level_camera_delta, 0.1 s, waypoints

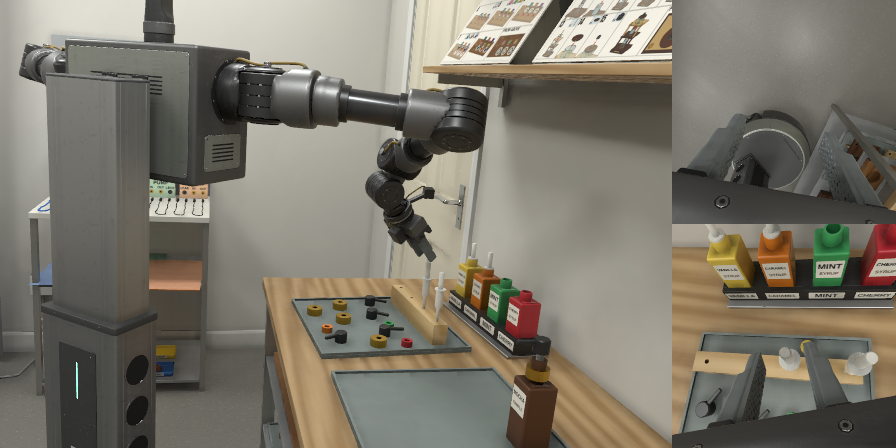R 244 395 1476, 56 76 32, 50 0 -87, 36. L -626 363 1936, 0 100 0, 96 0 28, 68. Base. Camera 598, 2 22 97, 100 -7 0

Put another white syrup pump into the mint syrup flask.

R512532507500501500500 L501501500500500500500 B500500500
